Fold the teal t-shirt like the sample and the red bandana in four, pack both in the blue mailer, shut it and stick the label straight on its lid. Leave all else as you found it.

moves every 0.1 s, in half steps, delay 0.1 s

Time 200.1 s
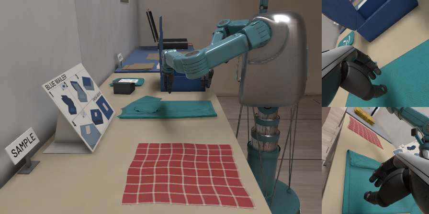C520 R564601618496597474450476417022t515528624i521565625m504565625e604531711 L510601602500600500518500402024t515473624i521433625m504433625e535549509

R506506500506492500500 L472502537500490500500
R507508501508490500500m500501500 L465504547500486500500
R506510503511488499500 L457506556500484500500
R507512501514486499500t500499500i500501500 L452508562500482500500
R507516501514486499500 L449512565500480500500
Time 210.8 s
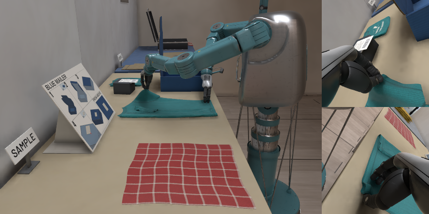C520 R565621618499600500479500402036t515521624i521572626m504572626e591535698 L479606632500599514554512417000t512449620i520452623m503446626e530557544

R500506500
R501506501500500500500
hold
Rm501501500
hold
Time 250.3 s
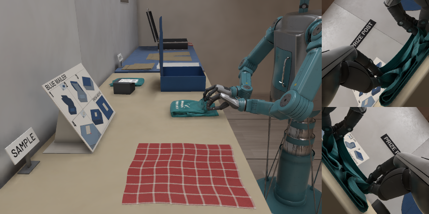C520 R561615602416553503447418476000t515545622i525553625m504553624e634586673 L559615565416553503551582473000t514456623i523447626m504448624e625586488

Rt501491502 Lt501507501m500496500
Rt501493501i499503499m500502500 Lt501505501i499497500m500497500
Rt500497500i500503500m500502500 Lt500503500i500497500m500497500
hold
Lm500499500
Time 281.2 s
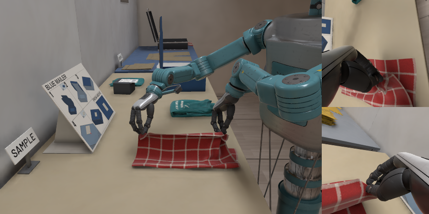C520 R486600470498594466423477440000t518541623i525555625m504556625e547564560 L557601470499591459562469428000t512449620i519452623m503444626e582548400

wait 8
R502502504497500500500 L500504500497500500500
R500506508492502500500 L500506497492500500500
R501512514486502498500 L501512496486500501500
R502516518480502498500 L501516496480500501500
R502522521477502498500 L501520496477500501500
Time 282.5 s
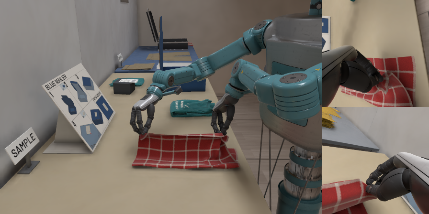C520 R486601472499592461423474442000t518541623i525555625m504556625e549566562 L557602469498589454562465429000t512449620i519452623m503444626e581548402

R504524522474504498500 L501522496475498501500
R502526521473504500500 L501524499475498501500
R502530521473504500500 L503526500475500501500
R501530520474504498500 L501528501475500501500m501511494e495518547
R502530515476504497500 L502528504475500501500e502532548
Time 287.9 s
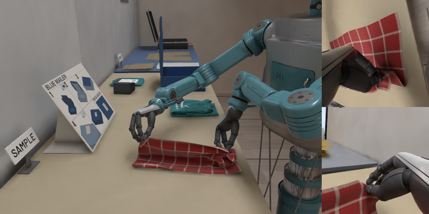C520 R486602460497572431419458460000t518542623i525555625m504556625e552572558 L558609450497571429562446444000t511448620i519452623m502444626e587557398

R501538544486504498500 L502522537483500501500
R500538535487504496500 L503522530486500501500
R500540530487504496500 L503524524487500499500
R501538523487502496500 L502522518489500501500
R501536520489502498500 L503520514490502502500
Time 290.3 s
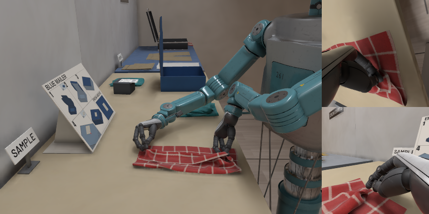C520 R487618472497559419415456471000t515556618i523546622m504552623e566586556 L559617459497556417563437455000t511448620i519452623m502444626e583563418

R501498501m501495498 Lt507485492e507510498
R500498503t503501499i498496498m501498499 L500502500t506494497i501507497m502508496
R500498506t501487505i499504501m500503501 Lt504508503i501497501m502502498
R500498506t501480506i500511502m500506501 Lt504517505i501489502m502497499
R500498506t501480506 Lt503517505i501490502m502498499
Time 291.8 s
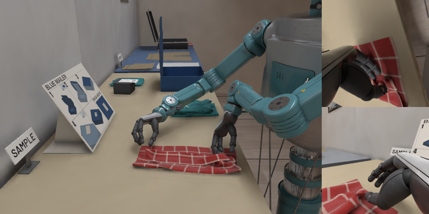C520 R487613475497566425414460468024t513527622i524566627m504566625e560577567 L559617463497559419563438453027t515474624i521432625m504432625e586568420

R507486501511500497500t501498501e491480513 L504498528507500498500
R504484501514500497500t501498501i499502500m500502500e510510501 L504498528506500500500t500502500i500498500m500498500
R507482501520502496500t501498501i499502500m500503500 L503496530508500500500
R506480503525504496500i499502499 L503494532511500499500t500503500i500498500m500498500
R506480503524504497500t501498501i499502499m501503500 L502492521517498502500i500498500m500498500
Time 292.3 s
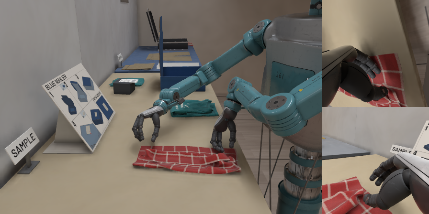C520 R489610477498576435413467464032t514523624i522570626m504570625e558573571 L560617471498564423562441449032t515477624i521429625m504429625e586569424

R507482498521504498500t501499500 L499492507521494503500t500503500i500498500m500498500
R510484495520504496500t501498500i500502500m500502500 L497488497524490506500i500498500m500498500
R511484494518504498500i500502500 L496484496527490506500t500502500i500498500m500498500
R511486494518504498500t500497500i500503500m500502500 L494482495527490506500t500502500i500498500m500498500
R512488492518504498500t500498500i500502500 L493482493526490504500t500502500i500498500m500498500
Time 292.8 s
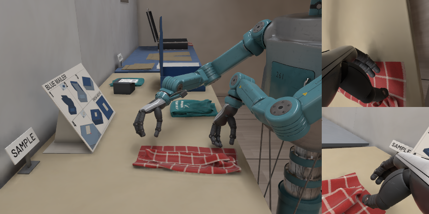C520 R491606477498587451411477462038t515521624i521573625m504573625e557573568 L560614474499578437567454442038t515480624i521427625m504427625e588570419

R514488491518502498500t500497500i500503500m500503500 L490478493526490504500t500503500i500498500m500497500
R514490491518502498500m500502500 L490476493526490504500i500498500
R514490491518504498500t500497500i500503500m500503500 L488474492524490506500t501503500i500497500m500497500
R516490488518504498500t500498500i500501500 L487472491524490506500
R515492487518502498500t500497500i500502500m500502500 L487472491524490506500t500502500i500498500m500498500
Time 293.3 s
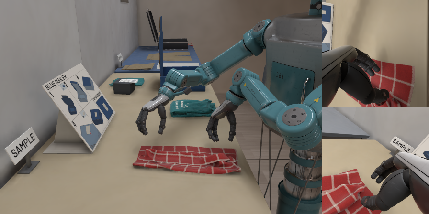C520 R494603476498594467409485462045t515517624i521577625m504577626e554572564 L557609473500590457575471440045t515483624i521423625m504423625e591572409

R514494488515502498500t500498500 L488476489521492503500t500502500i500498500
R511496491511502499500i500502500m500502500 L490482491516494503500m500499500
R508498494508502500500m500501500 L493486493511496502500
hold
L500498500501498501500
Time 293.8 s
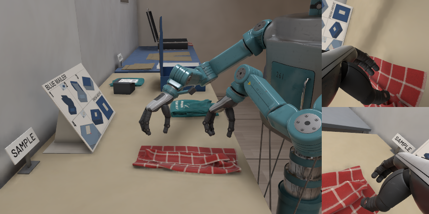C520 R498602473499598478408490462049t515515624i521579625m504579626e551571559 L554603471499596474579485441049t515485624i521421625m504421625e595573403

hold
R500500500 L499500501500500500500
hold
L499500499i500501500
R501500496500496500500 L498500496501504499500
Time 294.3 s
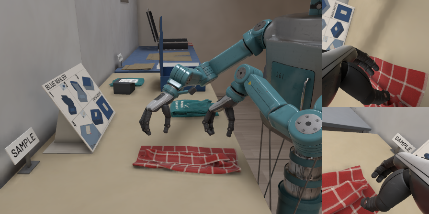C520 R498602473499598479408491462050t515515624i521579625m504579626e551571558 L554603471499597474580485442049t515485624i521421625m504421625e595573403

R502502491501492501500t500501500i500498500m500498500 L495500490501508499500t500499500i500502500m500501500
R502502486504486501500t500504500i500497500 L491500481504514498500t500496500
R503504481504482501500t500502500i500498500 L487502475506518497500t500498500
R505504477504476504500t500503500i500498500m500499500 L487504469507522495500t500497500i500502500
R504506474504474504500t500507499i500496499m500497499 L484504467507526495500t500492499i500506499m500503499
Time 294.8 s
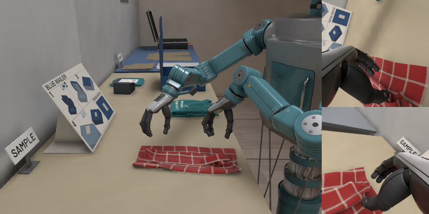C520 R498602471500598481412491454045t515517624i521577625m504577626e550570557 L552603468498597477574486434046t515483624i521422625m504422625e596571398

R506506473506472503500t500501500i500499500m500499500 L484506467508528494500t500498500i500503500m500504500
R506510473506472503500t500506499i500496499m500497499 L483508468508528494500t500495500i500503500m500502500
R503508476506472505500t500499500i500500501m500499500 L484508470508528494500t500501501i500500501
R505510477507472504500t500502500i500499500 L486508471507528495500t500498500i500503500m500504500
R505510477506472503500t501509499i500494500m500497500 L487510472507528495500t500496500i500503500m500502500
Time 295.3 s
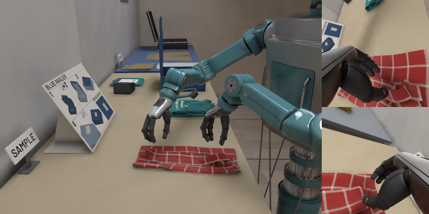C520 R500604464500599486427491433037t515522624i521573625m504575625e548567552 L548605460498599484554488417037t515478624i521427625m504425625e600568389

R503512479506472503500t500502500i500496500m500496500 L487512475508528494500t500499500i500502500m500501500
R505512480506472503500i500497500m500496500 L486510477510528495500t500498500i500502500m500503500
R503512481504472504500t500500501i500499500m500499500 L488510478510528495500t500496499i500503499m500502500
R503514481504470504500t500498501i500499500m500499500 L490510478507526495500t500499500i500501500m500501500
R503512481506470503500t500501500i500498500 L490512478506526497500t500501500m500501500
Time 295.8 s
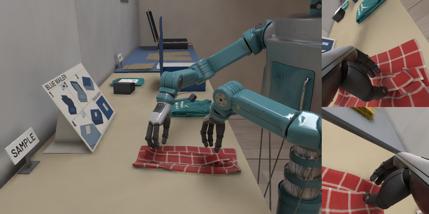C520 R501607459500600492447494416031t515524624i521570625m504571625e546565547 L545608454500600492531493405031t515476624i521430625m504429625e601566385

R503512481506472500500t500507498i500494499m500496499 L489512479506526500500t500496500i500502500
R506514481506472500500t500502500i500498500m500497500 L491514481506526500500t500500501i500501500
R503518484504472501500t500503500i500499500m500499500 L494518483504526498500t500499500
R502520486504472501500t500497501m500500501 L494522486504526498500t500493498i500505499m500503499
R501524490504474501500t500499500 L497524489503524500500t500499500i500502500m500504500
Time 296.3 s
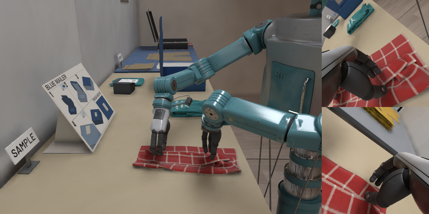C520 R502611454500600497471498404024t515528624i521566625m504568625e545563539 L542611449500600498507498400028t515474625i521432625m504430625e600566386

R501524493504478501500t500505499i500496499m500498500 L498524493503520500500t500496499m500501500
R501526499503488500500t500499500i500501500m499500500 L500526497t501492498i500503499m500501500
R500526500t500504500i500498500m500499500 L500528500500504500500t500502500i500498500m500499500
R499518501500500500500t500498501i500502501m500499500 L500520500t500499500i500502500m500501500
R500506500t500501500i500499500 Lt499506502i500498501m500500501
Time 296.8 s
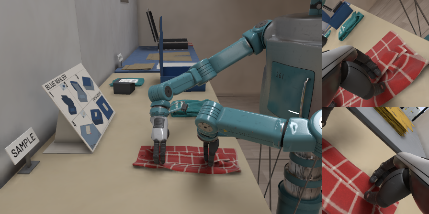C520 R502618453501600500486500401023t515529624i521565625m504568625e546563533 L542618447500600500493500400017t516466623i521436624m504432625e598567390

Rt500498500i500501500 Lt500501500
Ri500501500 Lt500503501m500501501
R500502500
Lm500501500
R500504500 L500502500t500501500
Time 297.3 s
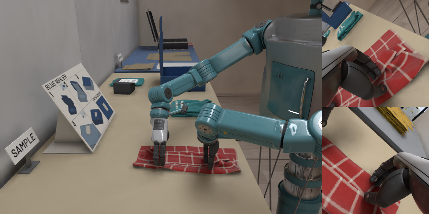C520 R502619453500600500486500401024t515528624i521566625m504566625e546563533 L542619447500600500493500400023t515472624i521434625m504433626e598568390

R500504500 L500504500
R500504500 L500506500
R500504500
R500504500 L500504500
R500504500 L500504500
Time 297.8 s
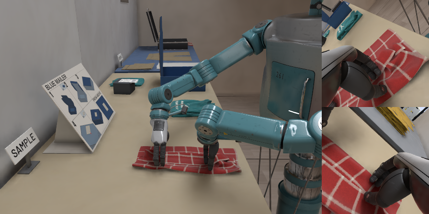C520 R502620453500600500486500401024t515528624i521566625m504566625e546564533 L542620447500600500493500400024t515473624i521434625m504433626e599568390

R500504500 L500504500
R501504499 L500504500
R501504499 L500504500
hold
hold
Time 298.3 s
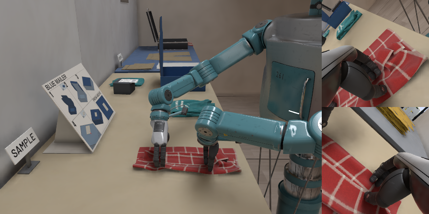C520 R502621453500600500486500401024t515528624i521566625m504566625e546564532 L542621447500600500493500400024t515473624i521434625m504434625e599568390

hold
R499502501 L500502500
L500504500
R500504500
R500504500
hold
R500504503 L500504503i500499501
R500504506t500497501i500504501m500503501 L500504506t500503500i500496501m500497500
R500504508t500496501m500503500 L500502506
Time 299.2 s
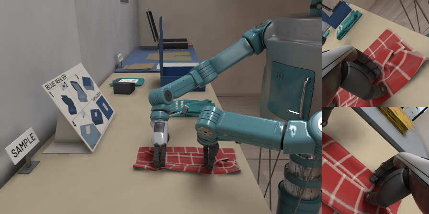C520 R502621453500600500486500401023t515528624i521566625m504566625e546564532 L542621447500600500493500400023t515473624i521435625m504434625e599568391

R500504508t500492501i499507501m500505500 L500504506t500505500i500492500m499493500
R500504508i499506500 L500504506i500492500
Rt500492500i499506500m500503500 L502504507t500504500i500491500m500496500
R499506507t500492500i500507500m500503500 L502502507t500503500i500491500m500496500
R500504508t500492500i500506500m500503500 L500504506t500505500i500491500m501494500
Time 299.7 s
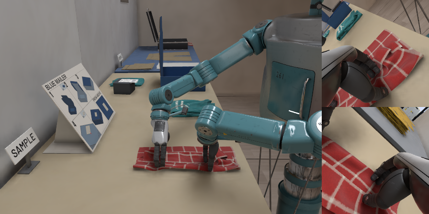C520 R502621454500600500486500401036t515521624i520572626m504572625e546565534 L542621449500600500493500400036t515478624i521427625m504427625e598568391

R500504508t500491500i501508500m500504500 L499504507i500492500
R500506508t500492499i501507499m500504500 L499504507t500505500i500492500m500493500
Rt500492499i501508499m500504500 L502504507t500504500i500493500
R502504507t500493499i500508499m500505500 L502504507t500505500i500493500m500493500
R502504507t500494500i500508500m500505500 L502504507m500494501
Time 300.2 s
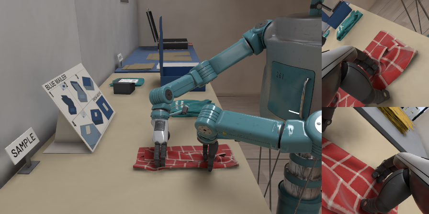C520 R503621456500600500486500401053t515511624i521581625m504577625e546565536 L542621450500600500493500400051t515484624i521417625m504420625e598569392

R500504508t500495500i500509500m500508500 L502502507t500505500i500494500m500492501
R499506507t500500501m500507500 L502504507
R500506506t500499501i500508500m500508500 L500504506t500505500i500494500m500492500
R500504506m500506500 L500504506i501500500
R502506507t500496500i499507500m500507500 L500504508t500505500i501500500m500492500
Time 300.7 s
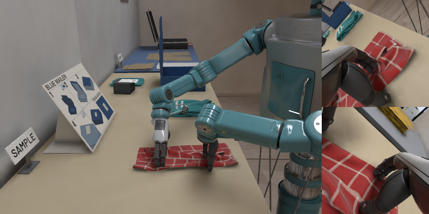C520 R503621458500600500486500401066t515508624i521589625m504587625e546566538 L542621452500600500493500400065t515491624i521410625m504412625e598569392

R502506507t500495500 L500504508
R502506507t500492500i499507500m501507500 L502504507t500506500i500497501m500492501
R499504507t500493500 L500504506
R499504507t501492500i500507500m501506500 L500504506t501505500i500496500m500493501
R500504506t501494499i500505499m500504500 L500504506i500496500m500494500
